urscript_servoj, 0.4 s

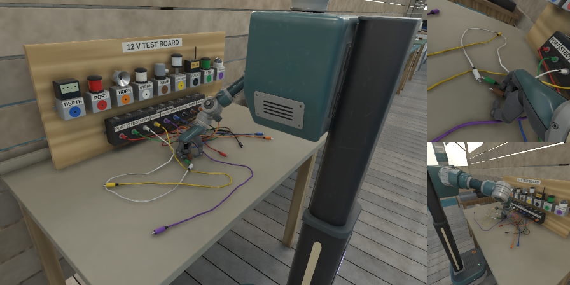R joints 71 49 -116 89 -55 22 131, 461 -119 -3, -20 12 -97, 50 86 0, 14, tips 18 27 107, 17 69 108, 6 43 74, -10 40 66, -22 39 60. Torso joints 755. Base. Camera -169 574 557, 53 -71 -46, -78 -62 5
servoj([1.2464, 0.8524, -2.0252, 1.5601, -0.9644, 0.3913, 2.2908])
rq_move(217)
set_thumb([0.018, 0.027, 0.107])
set_index([0.017, 0.069, 0.108])
set_middle([0.006, 0.043, 0.074])
set_ring([-0.010, 0.040, 0.066])
set_little([-0.022, 0.039, 0.060])
set_torso([0.755])
set_base([0.000, 0.000, 0.0000])

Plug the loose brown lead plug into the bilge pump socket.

servoj([1.2541, 0.8440, -2.0290, 1.5590, -0.9659, 0.3902, 2.3022])
rq_move(210)
set_thumb([0.017, 0.026, 0.106])
set_index([0.016, 0.072, 0.108])
set_base([0.000, 0.000, -0.0002])
